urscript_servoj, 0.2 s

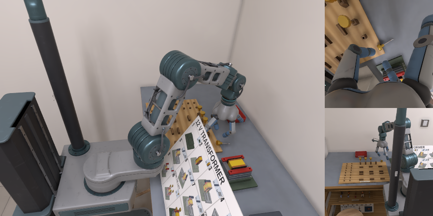R joints -1 -23 17 103 0 60 95, 571 159 103, 0 0 -100, 33 -94 0, 34, tips 0 -26 156, 123 0 139, 0 27 156, -124 0 139. Torso joints 577. Base. Camera 186 -508 764, 13 79 -60, 99 -15 2
servoj([-0.0186, -0.4064, 0.3034, 1.7967, -0.0001, 1.0416, 1.6560])
rq_move(201)
set_thumb([0.000, -0.026, 0.156])
set_index([0.123, 0.000, 0.139])
set_middle([0.000, 0.027, 0.156])
set_ring([-0.124, 0.000, 0.139])
set_torso([0.577])
set_base([0.000, 0.000, 0.0000])

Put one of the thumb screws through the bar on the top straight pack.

servoj([-0.0266, -0.3941, 0.3132, 1.8100, -0.0007, 1.0186, 1.7570])
rq_move(233)
set_thumb([0.000, -0.016, 0.151])
set_index([0.118, 0.000, 0.143])
set_middle([0.000, 0.008, 0.148])
set_ring([-0.121, 0.000, 0.141])
set_base([0.000, 0.000, 0.0003])
